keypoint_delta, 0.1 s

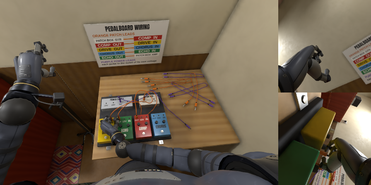R -160 669 288, 7 35 93, -100 -1 8, 10, tips 17 29 106, 18 65 108, 7 45 64, -10 42 57, -22 41 51. L -334 308 366, -9 51 86, 6 86 -50, 33, tips 16 -14 110, 15 -80 110, 6 -43 74, -10 -40 66, -21 -39 60. Base. Head -6 55. Camera 745, 0 82 57, 100 0 0

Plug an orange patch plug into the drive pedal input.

R499489484530506496471506500t497479504i497517503m500500506r500498504l501498504 L500500501500497501501505497t500500500i500500500m500500500r500500499l500500500 B500500500 E500500
